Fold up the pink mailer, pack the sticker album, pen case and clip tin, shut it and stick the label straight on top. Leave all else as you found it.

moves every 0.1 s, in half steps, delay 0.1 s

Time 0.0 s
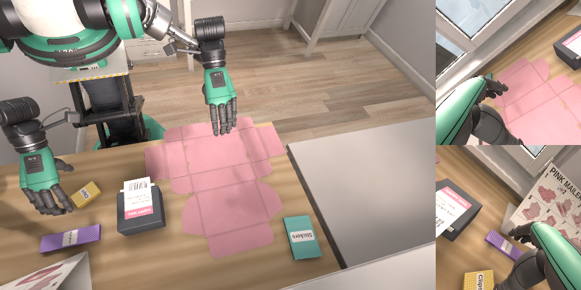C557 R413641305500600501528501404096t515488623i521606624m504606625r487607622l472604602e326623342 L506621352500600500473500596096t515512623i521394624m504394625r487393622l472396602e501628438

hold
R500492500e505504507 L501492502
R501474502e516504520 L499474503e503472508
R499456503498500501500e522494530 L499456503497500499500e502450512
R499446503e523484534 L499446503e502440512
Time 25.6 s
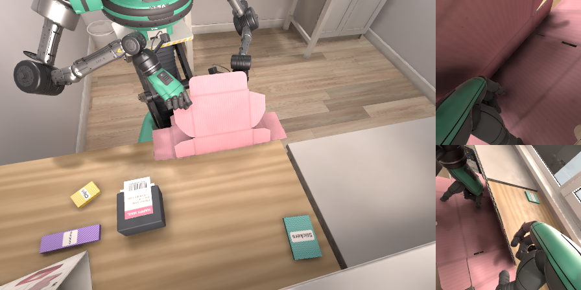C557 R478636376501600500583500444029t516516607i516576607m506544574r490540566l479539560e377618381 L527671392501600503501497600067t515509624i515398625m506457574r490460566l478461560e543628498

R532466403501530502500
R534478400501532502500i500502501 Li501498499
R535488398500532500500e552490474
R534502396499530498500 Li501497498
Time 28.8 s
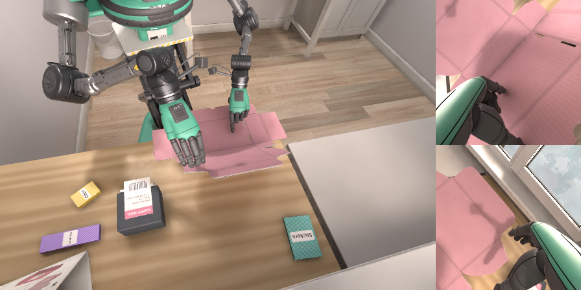C557 R492622331500600500552500415096t515489623i521605624m504606625r488605622l472600604e404611369 L527672393500600503501497600067t515508624i515396624m506457574r490460566l478461560e543628498

Rt500514501i500489501m500488500r500488500l500495503 L504476505506504500500t500488500i500511501
Rt500513500i500488500m500488500r500488500l500498502 L506460504504504500500t500490499i500512501
Rt500511500i500489500m500488500r500488500l500497501 L507454506502506499500t500492495i500508499
Rt500512500i500489500m500488500r500488500 L504466505500504500500t500492490i500508491
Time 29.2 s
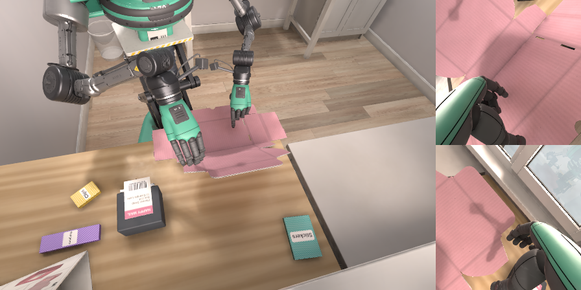C557 R493623330500600500552500415071t515504624i521590626m504590625r488591622l472591609e404611369 L528665394501600506504494600048t515496624i515409625m506457574r490460566l478461560e546626497

Rt500507500i500490500m500494500r500489500l500494501 Lt500489483i500512484
Rt500505500i500496500m500495500r500495500l500496500 Lt501491487i501511485
Rt500501500m500499500r500497500 Lt500491499i501510497m500500499r500500499l501500499
Rt500512499i500495499m500496499 Lt500501499i500499499m499500500l501500500
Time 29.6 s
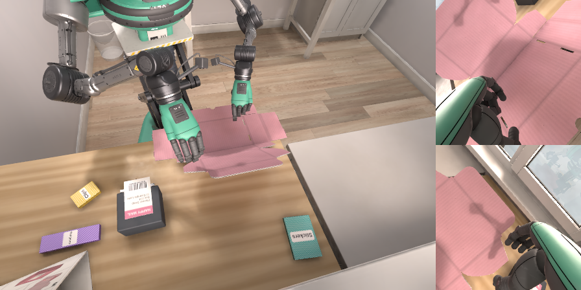C557 R493622330500600500552500415056t515511624i521582626m504582625r488582622l472583610e404611369 L529663394501600506505494600029t516484609i516422611m506457574r490460566l479461560e547626497

Rt500502500i500498500m500498500 Lt500499500i500502499m500500499
Rt500509499i500494500m500496500 Lt500490495i501510494m500500498r500500498l500500498
R499498503t500496500i500501500m500500501 L499498503t501480494i503520492m501500497r500500497
Lt500504499i500496499m500500501r500500501l500500501
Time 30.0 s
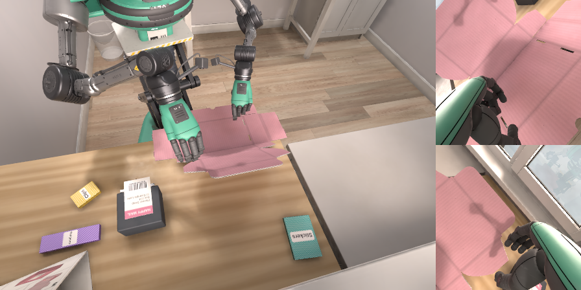C557 R493622330500600500552500415045t515519624i521577625m504579625r488581622l472582610e404611369 L529663394501600506505494600015t516475608i517433607m506456572r490460564l479461558e547626497

Ri500503500m500501500 Lt500507499i499494500l500500502
Lt500513500i498486501r500500502
Lt500505499
hold
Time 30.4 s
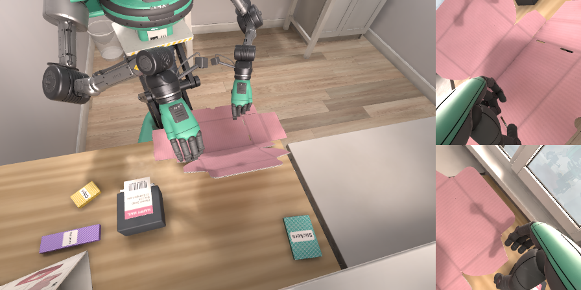C557 R492622331500600500552500415051t515514624i521580625m504580625r488581622l472582610e404611369 L528663394501600506505494600028t516483607i516423607m506457574r490460566l479461560e547625497

Li500499500 B496501497
B484506489
B469511478
B458516470
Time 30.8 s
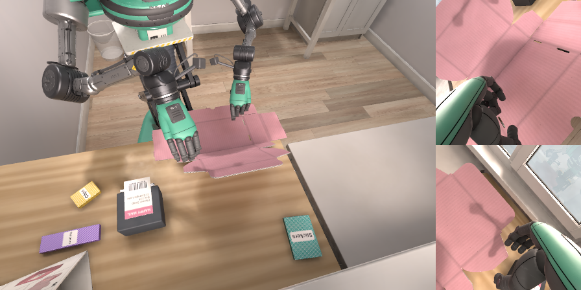C557 R487624334500600501549501413051t515514624i521580625m504580625r488581622l472582610e400611377 L525664397501600506508494599029t516484607i516422607m506456574r490460566l479461560e547626501

B454517468
B457516471
B468512478
B485506488
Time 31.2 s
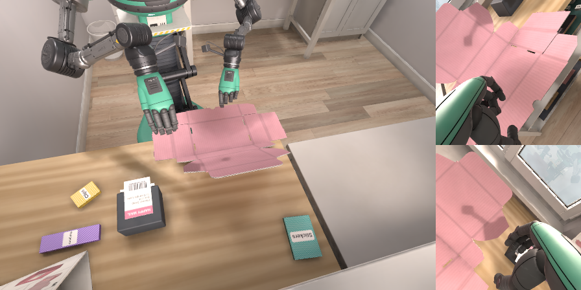C557 R473621353500600499542499409051t515514624i521580625m504580625r488581622l472582610e390611400 L516662412501600505516495599029t516484607i516422607m506456574r490460566l479461560e547625511

hold
hold
hold
hold
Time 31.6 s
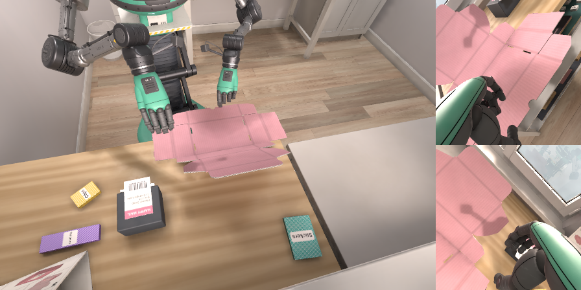C557 R473623351500600501541500409051t515514624i521580625m504580625r488581622l472582610e390611400 L516663410501600506517494598029t516484607i516422607m506456574r490460566l479461560e547626511

hold
hold
hold
hold
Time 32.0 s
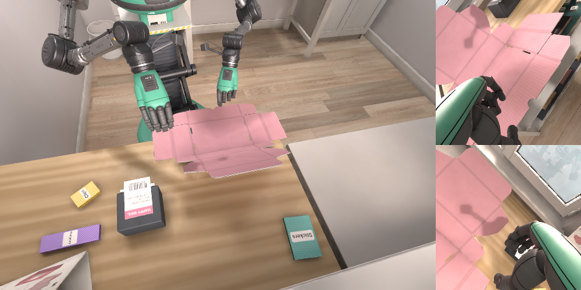C557 R473622352500600500541500409051t515514624i521580625m504580625r488581622l472582610e390611401 L516663411501600505517494598029t516484607i516422607m506456574r490460566l479461560e547625511

hold
hold
R519526512500490500500 L503502503492498501500
R542556521500478500500 L506504504484496502500
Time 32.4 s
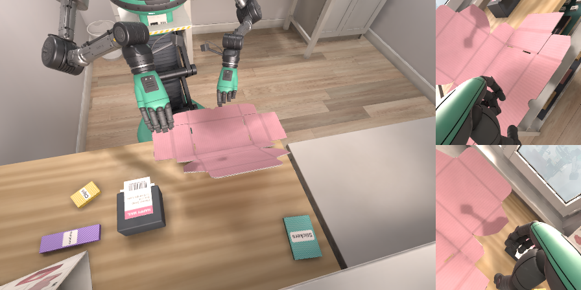C557 R474624353500600500544500410051t515514624i521580625m504580625r488581622l472582610e390612401 L516663411501600503516497599029t516484607i516422607m506456574r490460566l479461560e547625512

R555578529501470502500 L511508507475492503500
R560582531500466500500 L513510506471492502500
R561586533500466500500 L514512508469492503500
R561586533500466500500 L511510507467492504500
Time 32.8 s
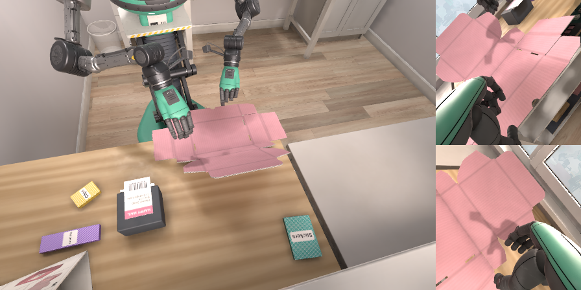C557 R487641359499600500563501423051t515514624i521580625m504580625r488581622l472582610e394617405 L519665411499599484511516598029t516484607i516422607m506456574r490460566l479461560e545623524

R561588533500466500500 L511512507467490504500
R560586531500466500500 L513512506469490503500
R558584530500468500500 L511510507475492501500
R550580526500472500500 L508508505479494501500
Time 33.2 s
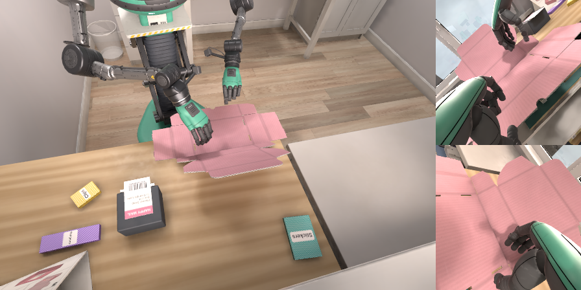C557 R499659366498600501580502440051t515514624i521580625m504580625r488581622l472582610e400621408 L521667412499593463504537593029t516484607i516422607m506456574r490460566l479461560e538624535

R532572518499482498500
R515558507499492498500 L503502501
R505534502
hold
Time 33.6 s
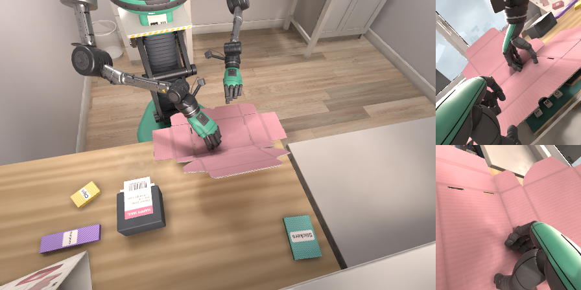C557 R504670368500600500585500448050t515514624i521578625m504579625r488581622l472582610e404623410 L522667412499591458502542591029t516484607i516422607m506456574r490460566l479461560e535624537

L500500500500500500500
R498514501m500501500
Rt500499501i501503501 L501504497
R496520501t500499501m500502501 L500530496
R496526501i501504501 L502554489
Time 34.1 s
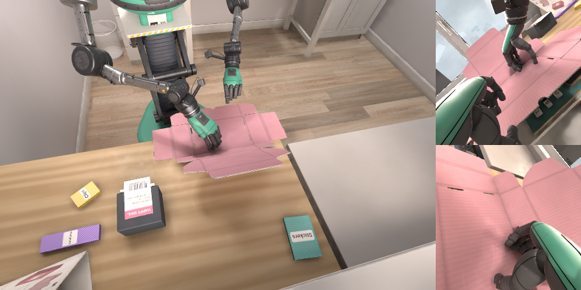C557 R504670368500600500585500448050t515514624i521578625m504580625r488581622l472582610e404623410 L522668412499591458503542591029t516484607i516422607m506456574r490460566l479461560e535625537

R496528501i501505500m500500501 L508548469
Rt500499500m501500500 L512526453
Ri501506500m501500500 L512492453509500501500
Rt500499500m501500500 L510464462515500501500
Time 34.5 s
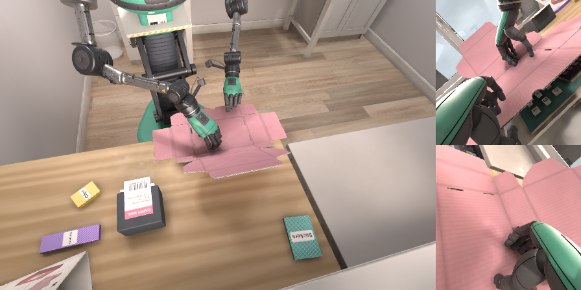C557 R505670368500600500585500448052t515513624i521579625m504580625r488581622l472582610e404623410 L523676406499591459503541591029t516484607i516422607m506456574r490460566l479461560e536628528

Rm500501500 L508446469516500498500
L507440468513500500500
L509442456509500501500
Rt500499501 L512452446t499498499
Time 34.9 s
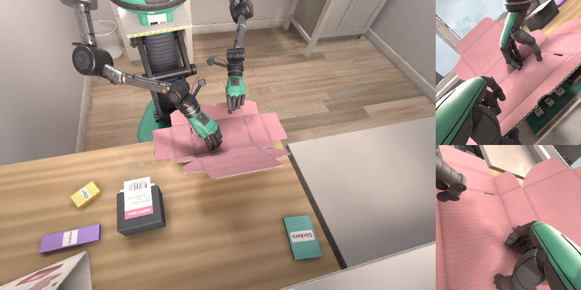C557 R505670368500600500585500448052t515514624i521580625m504581625r488581622l472582610e404623410 L525666400499595468502532595031t516485608i516422607m506457574r490460566l479461560e542628519

L515468437
Rm500500501 L516482432
Rt500498501 L516498432t499497498
L512508445
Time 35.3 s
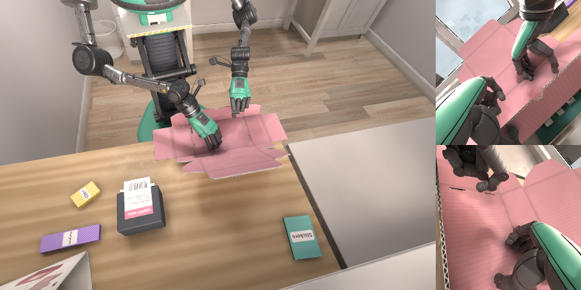C557 R505670368500600500585500448052t515515624i521582625m504581625r488581622l472582610e405622410 L528661388499595470503530595031t516486608i516422607m506456574r490460566l479461560e543629506

L502496493
Rt500497500 L496476540t499498499
Ri500501501 L516458554508498499500
Ri500500501 L545450537519496499500
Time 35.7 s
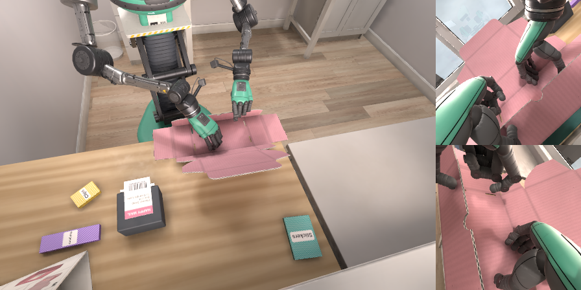C557 R505670368500600500585500448052t515514625i521583625m504580625r488581622l472582610e405622410 L528658389499595470502530595028t516482606i516422607m506456574r490460566l479461560e545627510

R494528502t501497500 L572456499526494501500
Rt501496500i500499500 L587468464530494502500t501502500
L592480438530494500500t501502501
Ri500499500 L588488425526496501500
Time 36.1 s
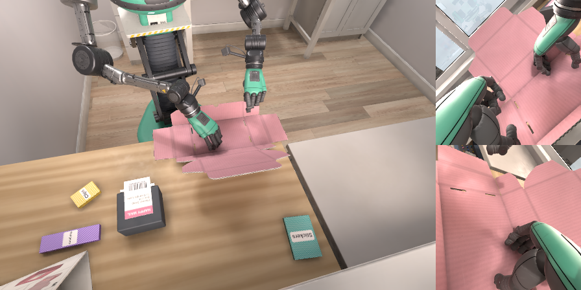C557 R505670368501600499585499448052t515513624i521582626m504580626r488581622l472582610e404623410 L544650388500599488498512599028t516482606i516422607m506456574r490460566l479461560e553620497

Ri500499500m500501500 L584492420524496502500
L582492421524496502500
Ri500498500 L575492426523496500500
L564494436519496499500
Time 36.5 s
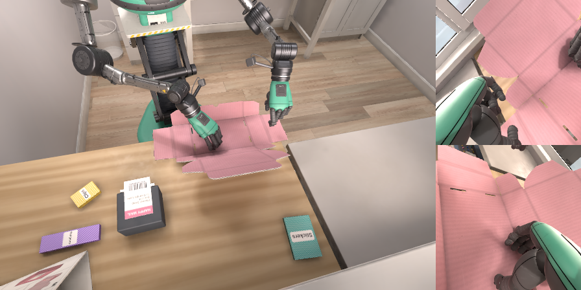C557 R505670368500600500585499448053t514513624i521582626m504580625r488581622l472582610e404623410 L561648373499600507495493600029t516484607i516422607m506456574r490460566l479461560e552612472

Rm500502500 L539498460510498498500
Rt502498501i500498500
hold
hold
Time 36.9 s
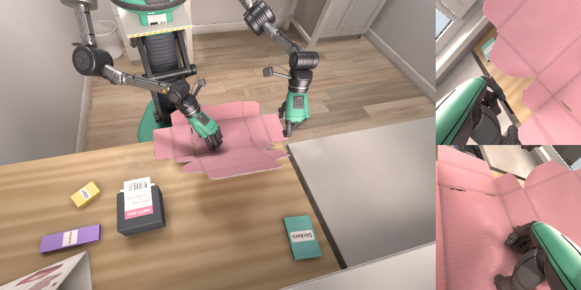C557 R505670368500600500585500448053t514513624i521581626m504581625r488581622l472582610e405623410 L568648367499599514494486599029t516484607i516422607m506456574r490460566l479461560e550607464

Ri500497500
hold
L502504495
Ri500496500
hold
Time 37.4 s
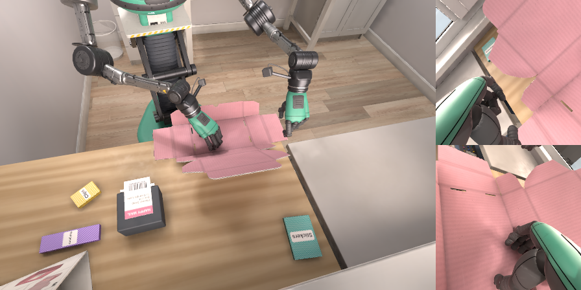C557 R505670368500600500585500448053t514513624i521582625m504581625r488581622l472582610e405622410 L568648366499599513494487599029t516484607i516422607m506456574r490460566l479461560e550607464

Rt503498501m500500501
L501502497
hold
Rt503498500i500496499 Lt500501503i500498505m500500503r500500501
Lt501508512i500489514m499497520r500503509l500500502
Rm500499500 Lt503518516i502479517m498476542r498491538l501501522
Ri500502500 Lt497525512i504477511m498453545r497458554l498480545
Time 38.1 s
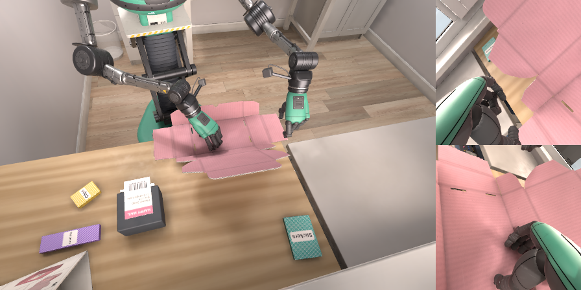C557 R505670368500600500585500448051t515513624i521577625m504581625r488581622l472582610e405622410 L568648366499599513494487599037t517488615i516415617m505456586r490462571l479461561e550607464

Ri500503501 L501502497t499520505i505487504m499441530r496439545l492446543
Ri500503501 Li503496501m500463511r499445519l492440523
Lt500504500i502498500m500480501r501472502l494454499
Ri500503501 Lt499502500m500492500r501485498l500481494
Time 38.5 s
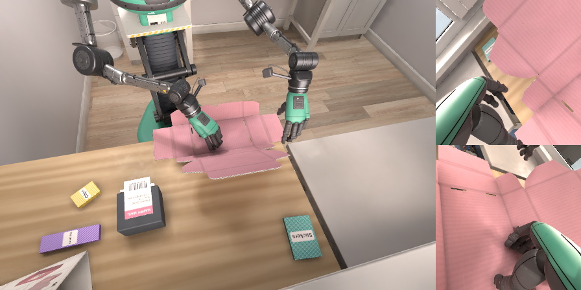C557 R505670368500600500585500448051t515513624i521578625m504581625r488581622l472582610e405622410 L568648366499599513494487599096t516511623i520396625m504400626r487403623l472409608e550607464

Rt504498500i500503500 Ll501492496
Ri500504500 Ll501496498
L500508496t500496501i500506501m500503500r500502499l500501500
R492526503t504498501m500498501 L500534489t500492502i500507501m500505500r500505500l500503502
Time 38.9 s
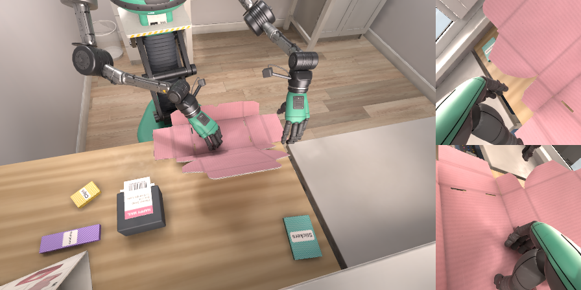C557 R505670368500600500585500448052t515513624i521578625m504581625r488581622l472582610e405623410 L568648366499599513494487599096t515513623i521395624m504394626r488393622l472398603e550607464

R492524503i500505501 L498560484502502499500l500502501
Rm500497501 L494574483500504500500m500504500r500505500
L489566493500504500500t500498501i500502501m500500499l500501501
L479534525t500489502i500507501m500502500
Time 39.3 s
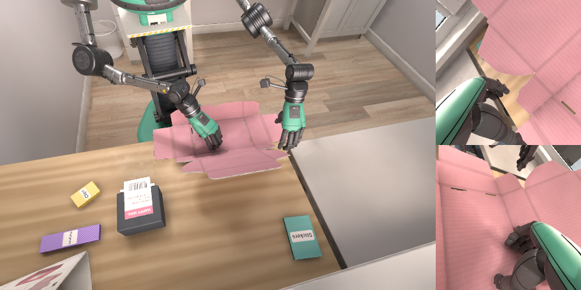C557 R505670368500600500585500448053t515513624i521581626m504581626r488581622l472582610e404623410 L567660364499599514496486599089t515505625i521402625m504399626r488400622l472400604e546610462

Rm500497500 L468496552t500501500i500501500m500500499
Ri500502500 L456476559t500493501i500505500m500503500r500505500l500504502
L441476547t500486501i500510501m500506500
L427482522t500482502
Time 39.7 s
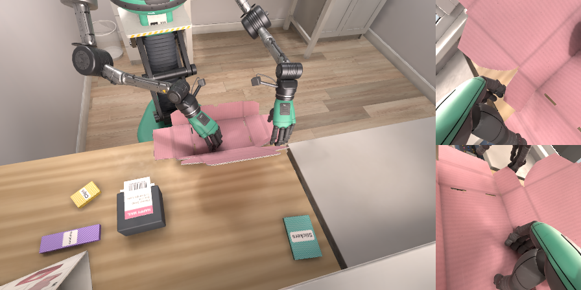C557 R505670368500600499585500448053t515513624i521581626m504581626r488581622l472582610e404623410 L560659373500599513496487599081t515500626i520405626m504401625r488404622l472403606e550616475

L421492499t500509497i502494499m500499500r500496500l500497499
L427504480t500516497i502487498m500497500
L444506476i502485498
Rt504497500i500501499 L479476489i501491499
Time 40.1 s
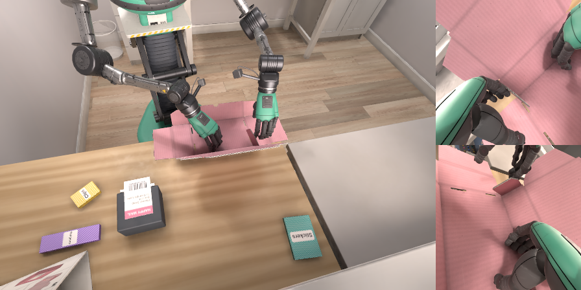C557 R505670368500600500585500448052t515514624i521581626m504581626r488581622l472582610e404623410 L544658373500599514496486599084t515501625i521402625m504402625r488401622l472403606e546619473

L514446510498500501500i501495499
L537444542485502501500
Ri500499501m500497500 L544466569475504501500i500502500
Rt504498501i500498501 L544490584468504499500i500504501
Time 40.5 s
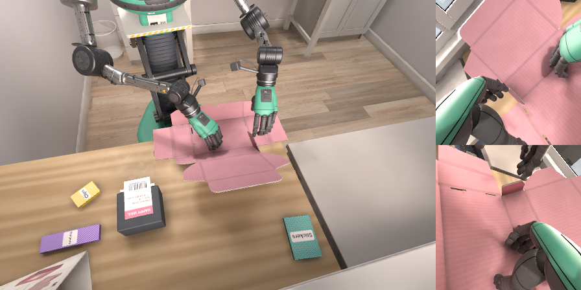C557 R505670368500600500586500448053t515513624i521582625m504580625r488581622l472582610e405622410 L547648378500600507497493600091t515505624i522396624m504402625r488401622l473403606e552618484

Rm499497500 L541504587466504500500i499505501
Ri500498500 L536512587464504500500
Rm500501500 L535514585464506500500
Ri500497500m500502500 L532518586464506500500
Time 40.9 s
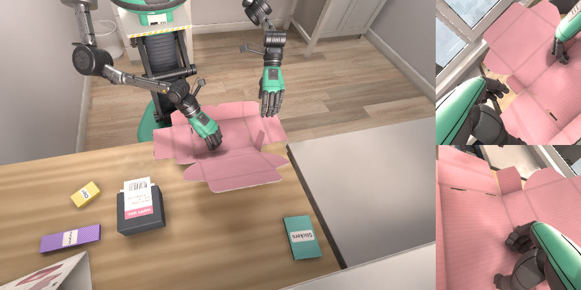C557 R505670368500600500585500448051t515514624i521582626m503578625r488581622l472582610e405622410 L555648395500598481500519598088t515505624i521401625m504402625r488401622l472402606e556616515

Ri500496500m501503500 L526522582466506500500
L512532574468504501500
Rm500502500 L501540566469504503500e489450581
Ri500495499e496500500 L493546556473502501500e487462558
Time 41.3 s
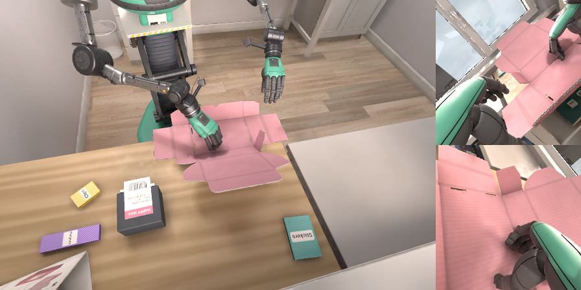C557 R505670368500600500585500448053t515514625i521582625m504580625r488581622l472582610e405623410 L559653411498590457503543590088t515505624i521401625m504402625r488401622l472402606e553607538

L491546544480498499500e448522545
L486546537483498500500e396582536
Ri500498500m500500501 L480546533484500502500e370598524
Ri500501501 L482554521483500500500
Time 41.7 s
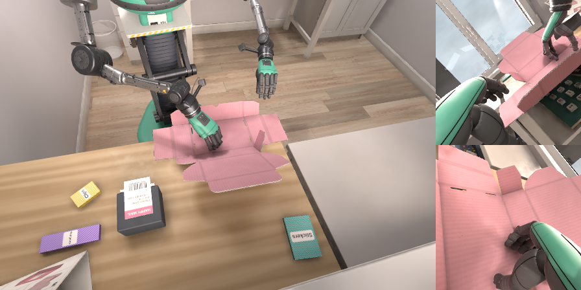C557 R505670368499600500585501448051t515514625i521578625m504581625r488581622l472582610e404622409 L556662421498582443503557582088t515505624i521401625m504402625r488401622l472402606e534618545

Rt503496500i500502501 L487568505485500499500
L489546470489500500500
Ri500503500m500499500 L492506439
Ri500504500 L482480428
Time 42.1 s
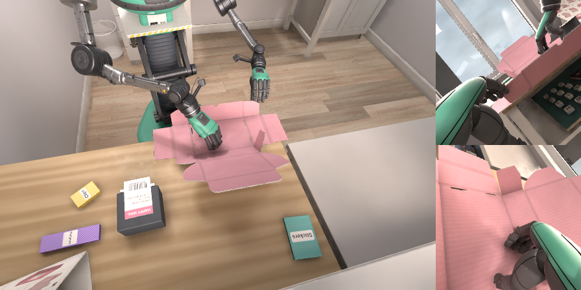C557 R505670368500600500585500448050t515514624i521578625m504581625r488581622l472582610e404622410 L552671418498576435502565576088t515505624i521401625m504402625r488401622l472402606e522630538

L464474432e558488477
Rt503496501i500505501 L441480449e552482490
Rm500499501 L425492470i501498500e546478498
Ri500506501 L422508497e514486510
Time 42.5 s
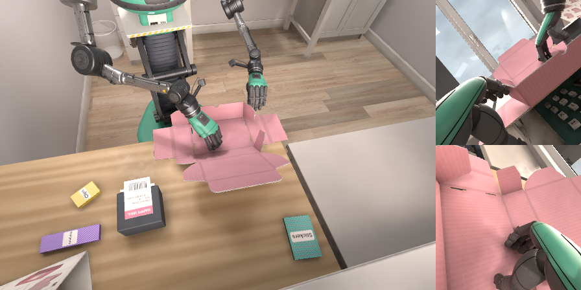C557 R505670368500600500585500448051t515514624i521578625m504581625r488581622l472582610e404622409 L543667406498577436502564577087t515505624i520403626m504402625r488401622l472402606e533627535

L433518516i502498500e475502520
Rt503495500i500506500m500498500 L475500513e497492516
Ri500506500 L524472502e565456502
Ri500505500 L551462498e610422492
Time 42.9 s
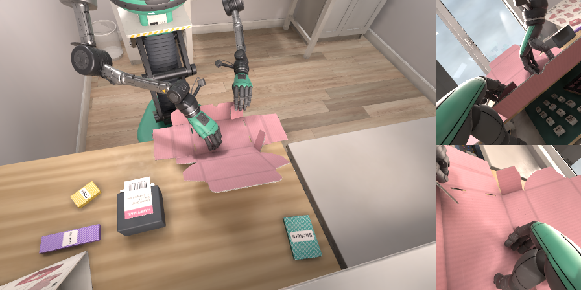C557 R505670368500600500585500448052t515514624i521581626m504581625r488581622l472582610e404622410 L534667408498576435502565576089t515505624i522400625m504402625r488401622l473402606e537623538

L549472505i500501500e603412490
L540478511i499501500e581418489
L539480513e564422489
L546498515501504502500e563418475
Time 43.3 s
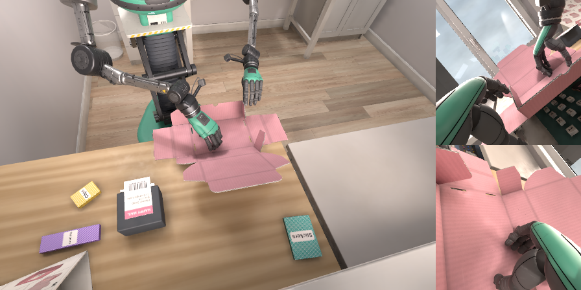C557 R505670368500600500585500448052t515513624i521581625m504580625r488581622l472582610e404622410 L544661410498576435503565576088t515505624i521401626m504402625r488401622l473402606e555605536

Rt503495501i500503500 L566528518496508501500e561422458
L581554523494512500500e543454454
L584566527494514502500
L581570523494514502500
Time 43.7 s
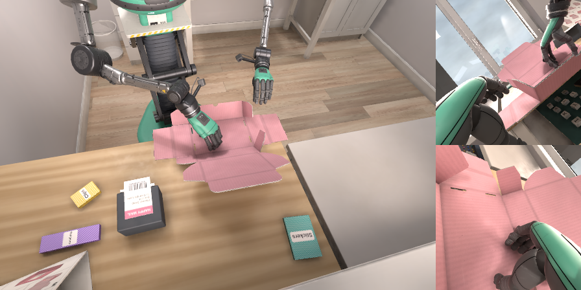C557 R505670368500600500585500448053t515514624i521582625m504580625r488581622l472582610e404622409 L558667415494574433508567574088t515505624i521401625m504402625r488401622l473402606e564595527

Ri500502500 L577572523494514502500
L569576515496514501500
Rt503494500i501501500 L555584499498510501500
L535570474498504501500
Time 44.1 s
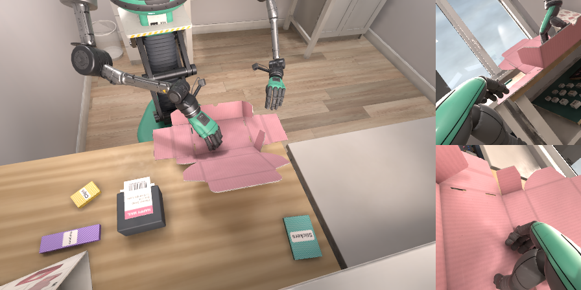C557 R505670368500600500585500448053t515514624i521582625m504580625r488581622l472582610e404622409 L573682419485571431515571569088t515505624i521401625m504402625r488401622l472402606e561608517

L523534447
Ri500501501 L516488445
L509446471502496499500
Ri500500501m500500501 L497422497503490501500
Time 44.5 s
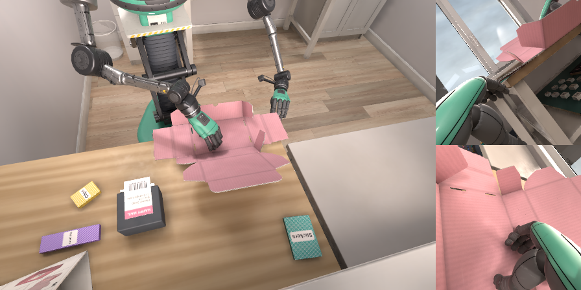C557 R505670368500600500585500448053t515513624i521581625m504579625r488581622l472582610e404622409 L577686410484570431515571569088t515505624i521401625m504402625r488401622l472402606e560611510

L480416503504484505500
Rt502496501 L464420500503478509500
Rt501497501i501500500 L451426495504474511500
Rt500498501 L440434492505472513500e494470553
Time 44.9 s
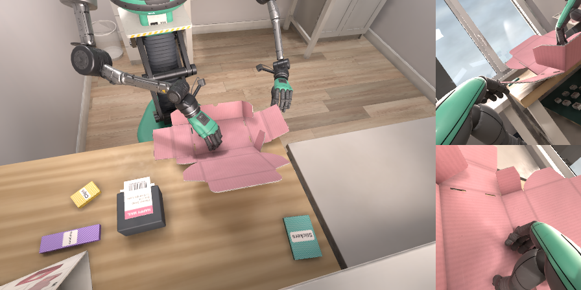C557 R505670368501600499585499448055t516511624i521581626m504580626r488581622l472582610e404622410 L572669410491571431503570572088t515505624i521402626m504402625r488401622l472402606e564599524

Rt499505500i500497500m500499500 L429440488506474515500e468514559
Rt499510499i500495499m500498499 L433452486505476513500e430572564
Rt500516498i500492499m500496499 L455470493503482508500e403602555
L472478493500490504500i501499499e386608533
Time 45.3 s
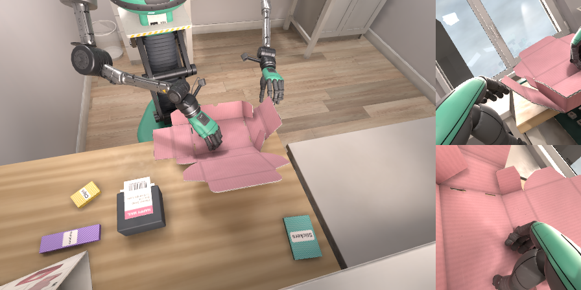C557 R505670368500600500585500448053t516512625i521581625m504579625r488581622l472582610e404622410 L559658408497574433482566573088t515505624i520402626m504402625r488401622l473402606e550611537

Rt500512499i500493500m500499500 L478482491499494503500e362616508
Rt500507499i500495500m500501500 L479488495501492504500i501498499e346610486
Rt500502500i500497500m500502500 L477492496502490506500e370580477
Rt500499500i500498500m500502500 L474490493502488506500
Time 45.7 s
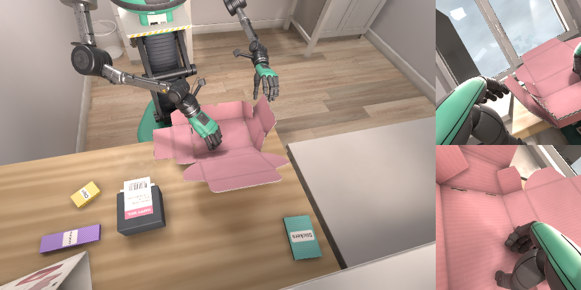C557 R505670368500600500585500448044t515519624i521579625m504577625r488581622l472582610e404622410 L554654408499574433476565572088t515505624i521401625m504402625r488401622l472402606e522632536

Ri500499500 L452488486503482508500e381544465
Rt500497500m500501500 L431486481503478509500i501499500e356536455
L417488477504482505500e371518462
Rt500497501 L415496478506490500500i501500501e406502477
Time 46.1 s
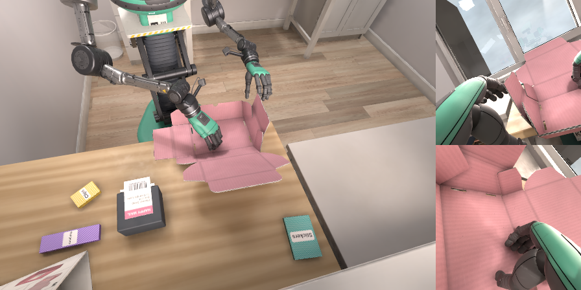C557 R505670368500600500585500448045t515519623i520579625m504579625r488581622l472582610e404622410 L543651405503575434463562569088t515505624i521401625m504402625r488401622l472402606e495639528

Ri501500500m500501500 L420508480509498495500e441496490
Rt500496501 L434514484509502490500e472496500
R494524500501500504500 L485508495505502496500e527500516
L540498509497500503500e582498532
